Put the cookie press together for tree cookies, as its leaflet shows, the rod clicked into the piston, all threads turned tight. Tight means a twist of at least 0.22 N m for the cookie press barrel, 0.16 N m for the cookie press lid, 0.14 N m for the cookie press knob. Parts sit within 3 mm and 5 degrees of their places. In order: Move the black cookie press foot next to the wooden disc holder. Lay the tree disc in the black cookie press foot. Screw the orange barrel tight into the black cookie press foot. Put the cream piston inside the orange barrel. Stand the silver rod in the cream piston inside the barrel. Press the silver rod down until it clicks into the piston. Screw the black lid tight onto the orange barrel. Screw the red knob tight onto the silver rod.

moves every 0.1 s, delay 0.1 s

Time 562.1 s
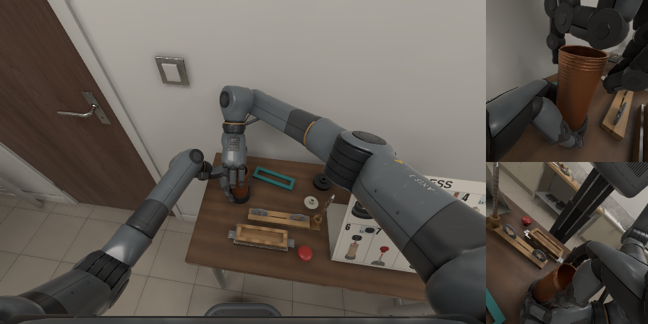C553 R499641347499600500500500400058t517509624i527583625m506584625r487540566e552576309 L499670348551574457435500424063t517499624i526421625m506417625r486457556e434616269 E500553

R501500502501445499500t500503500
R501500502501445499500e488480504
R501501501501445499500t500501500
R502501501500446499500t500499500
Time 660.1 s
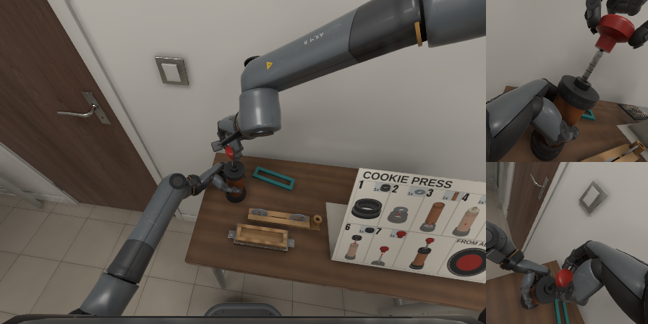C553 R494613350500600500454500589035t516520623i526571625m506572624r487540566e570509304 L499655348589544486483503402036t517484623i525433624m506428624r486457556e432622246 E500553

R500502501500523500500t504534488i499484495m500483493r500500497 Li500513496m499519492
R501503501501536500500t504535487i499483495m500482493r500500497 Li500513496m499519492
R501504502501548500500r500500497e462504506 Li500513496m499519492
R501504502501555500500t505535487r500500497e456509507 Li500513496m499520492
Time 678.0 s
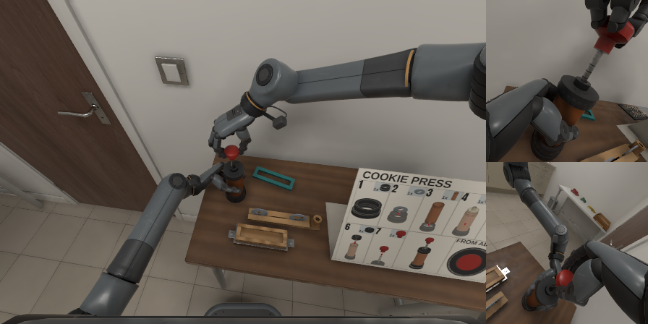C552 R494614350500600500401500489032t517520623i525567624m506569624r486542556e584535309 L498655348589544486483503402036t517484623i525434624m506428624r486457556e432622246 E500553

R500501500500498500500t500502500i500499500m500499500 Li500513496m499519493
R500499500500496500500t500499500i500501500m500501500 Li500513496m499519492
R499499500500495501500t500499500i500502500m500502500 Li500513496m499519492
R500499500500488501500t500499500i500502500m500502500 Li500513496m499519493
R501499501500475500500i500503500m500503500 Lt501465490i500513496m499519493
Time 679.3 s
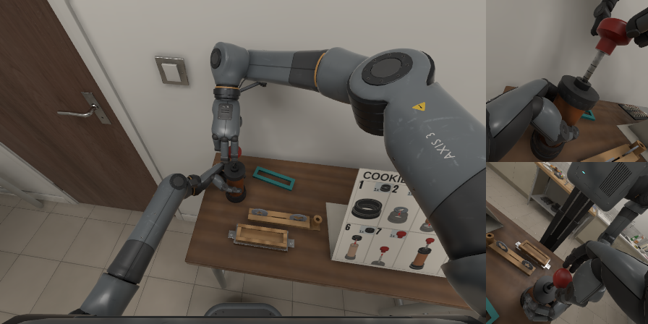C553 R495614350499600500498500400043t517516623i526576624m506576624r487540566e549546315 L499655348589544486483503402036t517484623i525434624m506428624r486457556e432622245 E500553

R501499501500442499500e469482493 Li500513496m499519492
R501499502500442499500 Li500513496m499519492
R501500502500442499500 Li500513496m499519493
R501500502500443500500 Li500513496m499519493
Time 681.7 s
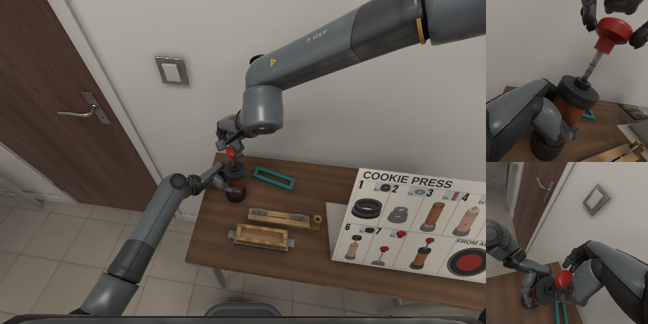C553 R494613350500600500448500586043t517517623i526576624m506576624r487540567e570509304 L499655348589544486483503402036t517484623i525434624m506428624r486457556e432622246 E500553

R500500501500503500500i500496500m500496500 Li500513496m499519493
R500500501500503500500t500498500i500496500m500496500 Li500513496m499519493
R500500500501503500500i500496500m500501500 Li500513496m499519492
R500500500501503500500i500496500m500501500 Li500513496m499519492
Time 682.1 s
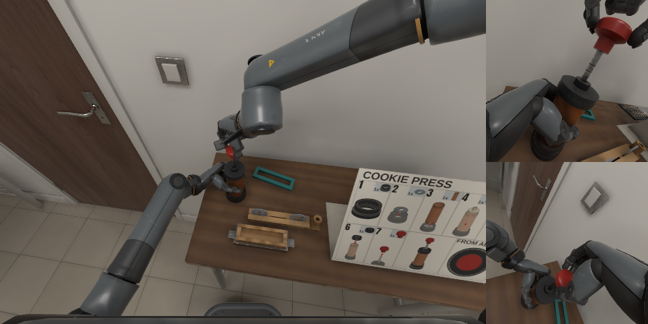C553 R494613350500600500451500587036t517519624i526571624m506572624r487540567e570509304 L499655348589544486483503402036t517484623i525434624m506428624r486457556e432622246 E500553

R500501500500504500500i500496500 Li500513496m499519493
R500501501500505500500t500502500i500501500 Li500513496m499519493
R500502501500514500500t501515498i500496499m500494499r500500498 Li500513496m499519493
R500503501500527500500t502520496i500493498m500492498r500500497 Li500513496m499519492
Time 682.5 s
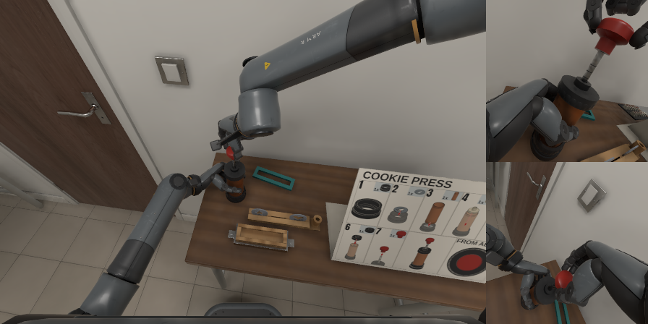C553 R494613350500600500457500590038t516517624i525568625m506573624r487540567e569508304 L499655348589544486483503402036t517484623i525434624m506428624r486457556e432622246 E500553

R500503501501540500500t502519496i499491498m500492498 Li500513496m499519492
R501503502501550499500t503522495i499489497m500491497r500500497e460505506 Li500513496m499519492
R502504502501556499500t503525493i499487496m500489496r500500497 Li500513496m499519492
R501504501501558499500t504529492i499485496m500488496r500500497 Li500513496m499519492
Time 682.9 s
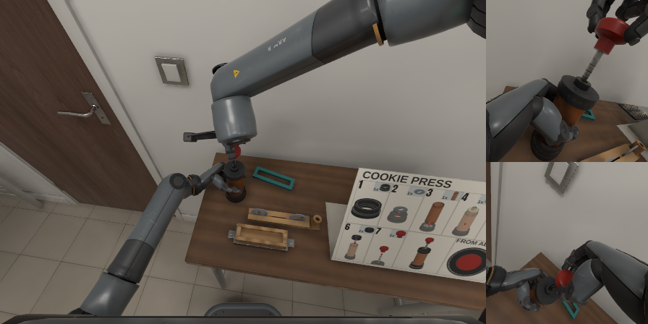C552 R494614351499600500511500599033t516520623i525568624m506570624r487540563e557509306 L499656348589544486483503402036t517484623i525433624m506428624r486457556e432622246 E500553

R502503500501558499500t504532490i499484495m500487495r500500497 Li500513496m499519492
R502503500501557500500t505535488i499482494m500485494 Li500513496m499519492
R501503500500558500500r500501497 Li500513496m499519492
R501503499500557499500 Li500513496m499519492
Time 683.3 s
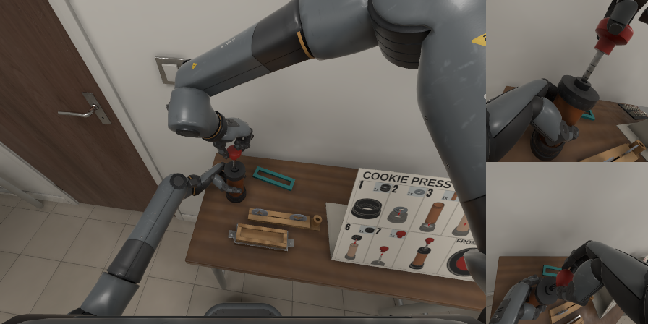C553 R495615351499600501583500556032t516521623i525568624m506570624r487540560e543518309 L499656348589544486482503402036t517484623i525433624m506428624r486457556e432622246 E500553

R501503499500558499500 Li500513496m499519493
R500503499500558500500r500501499 Li500513496m499519493
R500503498500558500500 Li500513497m499519493
R500503498500557500500 Li500513496m499519492
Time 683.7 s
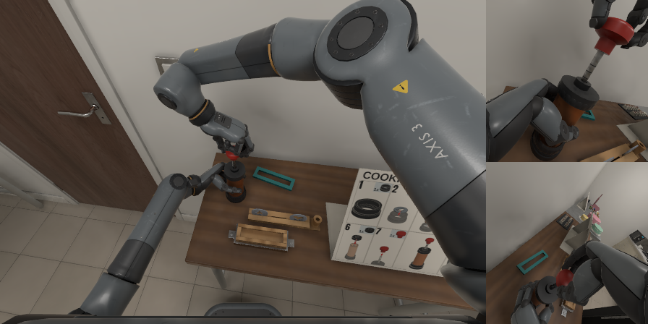C553 R495615351500600500596500473032t516521623i525568624m506570624r487542557e536533312 L499656348589544486483503402036t517484623i525434624m506428624r486457556e432622246 E500553

R500503499500557500500 Li500513496m499519492
R499503499501557500500e517519505 Li500513496m499519493
R499503499501558500500 Li500513496m499519493
R499504499500557501500 Li500513497m499519493
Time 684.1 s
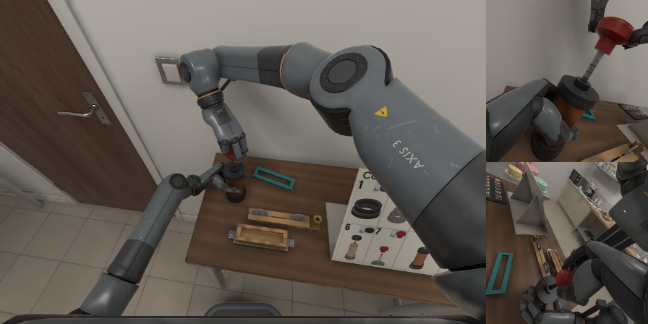C553 R495615350501600501543500410032t516522623i525568624m506570624r487542557e539544314 L499656348589544486483503402036t517484623i525434624m506428624r486457556e432622246 E500553

R499504499500557501500 Li500513496m499519492
R499504500501558501500 Li500513496m499519492
R498504500501558501500e559489496 Li500513496m499519493
R498504499500557501500 Li500513496m499519493
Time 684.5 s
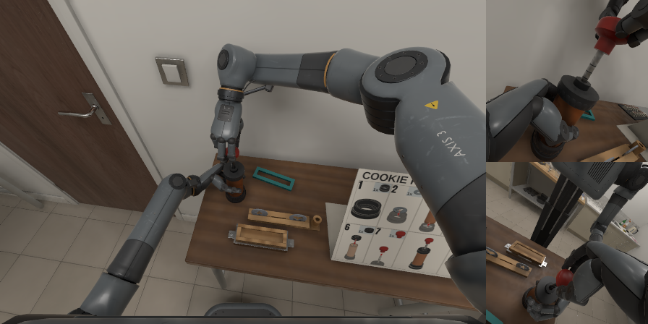C553 R495615350501600501459501409032t516521623i525568624m506570624r487542557e559545316 L498656348589544486483503402036t517484623i525434624m506428624r486457556e432622246 E500553

R498504500500557501500 Li500513496m499519493
R497505500500558500500 Li500513497m499519493
R498504500500543501500 Li500513496m499519492
R499504500500521501500 Li500513496m499519493
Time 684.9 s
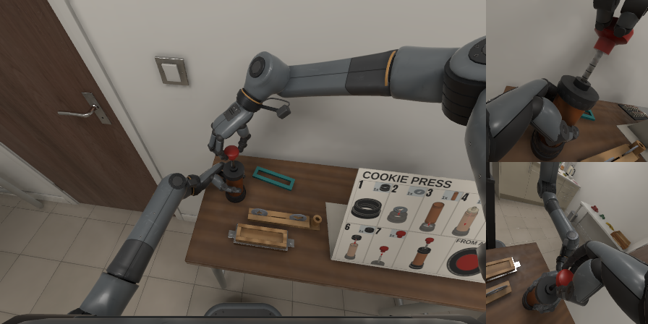C552 R494615350501600500404501471032t516521623i525568624m506570623r487542557e580537311 L498655348589544486483503402036t517484623i525434624m506428624r486457556e431622246 E500553

Li500513496m499519493
Li500513496m499519492
Rt506535488m500485495r500501499 Li500513496m499519492
Rt506534489i499483495m500486495 Li500513496m499519493
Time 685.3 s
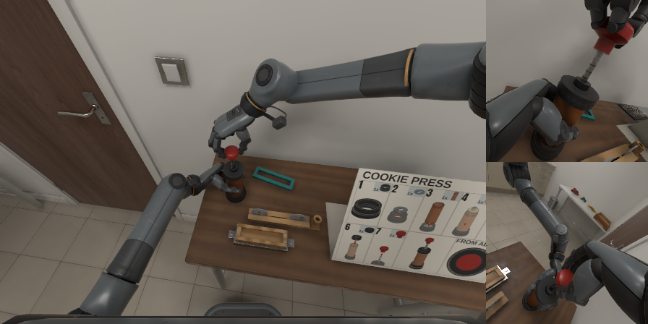C553 R495614350500600500401500489032t516521623i525568624m506570623r487542557e584534309 L498655348589544486483503402036t517484623i525434624m506428624r486457556e432622246 E500553

R500502500500499501500t503517496i499492498m500493498 Li500512496m499519493
R500499501500498501500t499500500i500499500m500500499r500499501 Li500512496m499519493
R499497501500496500500t499499500i500501500m500501500 Li500512497m499519493
R499497500500494500500t499499500i500502500m500502500 Li500513497m499519493
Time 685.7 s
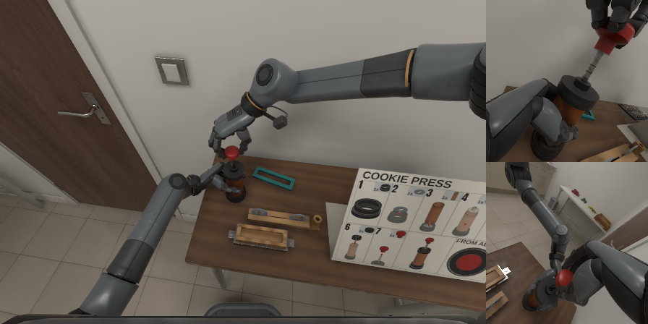C553 R495614350500600500401500488033t517520623i525568624m506570624r486543556e584535309 L498655348589544486483503402036t517484623i525434624m506428624r486457556e432622246 E500553

R500498500500486501500t500499500i500502500m500502500 Li500513497m499519493
R501500500500473501500t500498499i500503500m500503500 Li500513496m499519493
R501500501500461500500t501497499i500505500m500504500r500499504 Li500513496m499519493
R501500502500453500500t501499500i500505500m500503501r500498506 Li500513496m499519493
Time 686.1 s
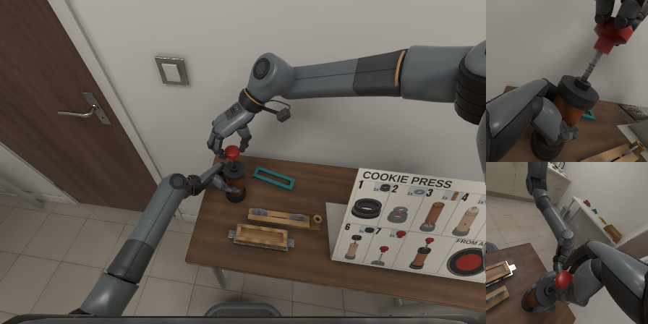C553 R495614350500600500406500465039t516516623i526571624m506573624r487542557e580538311 L499655348589544486483503402036t517484623i525433624m506428624r486457556e432622246 E500553

R501500502499450500500r500498506 Li500513496m499519493
R501500501499448500500t500502501r500499505 Li500513496m499519493
R501500501500448500500i500501500r500500504 Li500513496m499519492
R501500501500447500500 Li500513496m499519492
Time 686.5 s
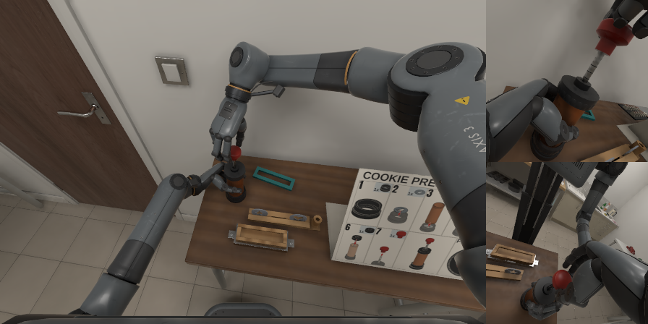C553 R495614350499600499453499412044t517515623i526575624m506576624r487540564e562544315 L499655348589544486483503402036t517484623i525434624m506428624r486457556e432622245 E500553

R501499502500448499500t500501500 Li500513496m499519493
R501499502500448499500 Li500513496m499519493
R501500501500448499500e467487493 Li500513496m499519493
R501500501500448499500 Li500513496m499519493
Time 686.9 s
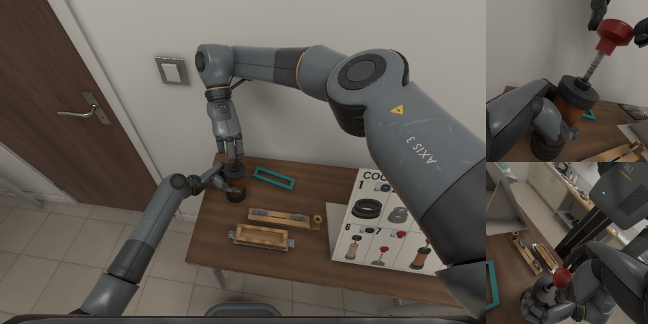C553 R495614350499600499530500404043t517517624i526576624m506576624r487540566e542545314 L499656348589544486483503402036t517484623i525434624m506428624r486457556e432622246 E500553

R501499502500448499500 Li500513496m499519493
R501499502500448500500 Li500513496m499519493
R501500501500462500500 Li500513496m499519493
R501500501500483500500 Li500513496m499519493
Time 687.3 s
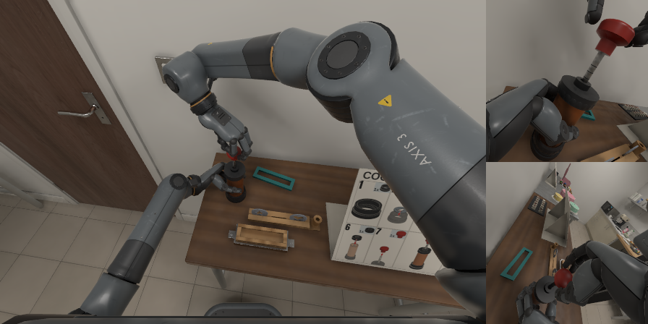C553 R495613350500600500589500454043t517517624i526576624m506576624r487540566e536535312 L499656348589544486483503402036t517484623i525434624m506428624r486457556e432622246 E500553

Li500513496m499519492
R500500501 Li500513496m499519492
Li500513496m499519493
Rt500501500 Li500513496m499519493
